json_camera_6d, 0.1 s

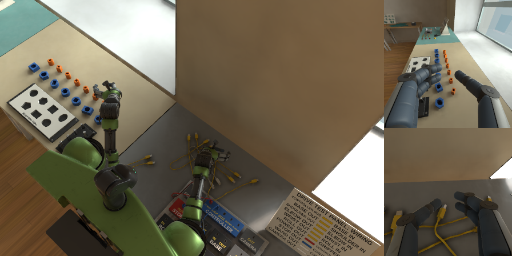R 176 134 1891, 73 2 68, 59 48 -65, 24, tips 0 -21 145, 12 20 147, -12 20 147. L -458 -209 1763, -63 -44 64, 77 -48 42, 24, tips 0 21 145, 12 -19 146, -12 -20 147. Base. Camera 1762, 4 -52 -86
{"right": {"position": [0.176, 0.134, 1.891], "rotation": [0.341, -0.876, -0.341, 0.589, 0.482, -0.649], "gripper": 0.024, "thumb": [0.000, -0.021, 0.145], "index": [0.012, 0.020, 0.147], "middle": [-0.012, 0.020, 0.147]}, "left": {"position": [-0.458, -0.209, 1.763], "rotation": [-0.127, -0.758, -0.640, 0.768, -0.483, 0.420], "gripper": 0.024, "thumb": [0.000, 0.021, 0.145], "index": [0.012, -0.019, 0.146], "middle": [-0.012, -0.020, 0.147]}, "base": [0.000, 0.000, 0.000]}

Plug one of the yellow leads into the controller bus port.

{"right": {"position": [0.168, 0.140, 1.898], "rotation": [0.431, -0.825, -0.366, 0.458, 0.550, -0.698], "gripper": 0.024, "thumb": [0.000, -0.021, 0.145], "index": [0.012, 0.020, 0.147], "middle": [-0.012, 0.020, 0.147]}, "left": {"position": [-0.458, -0.210, 1.763], "rotation": [-0.127, -0.758, -0.640, 0.768, -0.483, 0.420], "gripper": 0.024, "thumb": [0.000, 0.021, 0.145], "index": [0.012, -0.019, 0.146], "middle": [-0.012, -0.020, 0.147]}, "base": [0.000, 0.000, 0.000]}
